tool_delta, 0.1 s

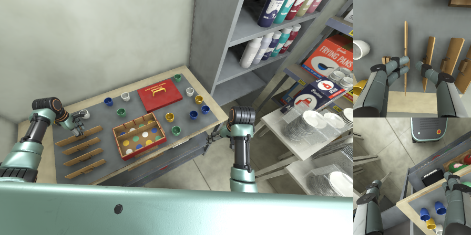R 231 668 271, 0 100 0, -100 0 4, 126, tips 0 -75 146, 12 74 147, -12 74 147. L -522 710 348, 0 100 2, 46 1 -89, 13, tips 0 16 146, 12 -15 146, -12 -14 146. Base. Camera 1676, 0 85 52, 100 0 0

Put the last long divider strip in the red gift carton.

R500500500t500500500i500500500m500500500 L470481508498499500499i500500500m500500500 B500500500
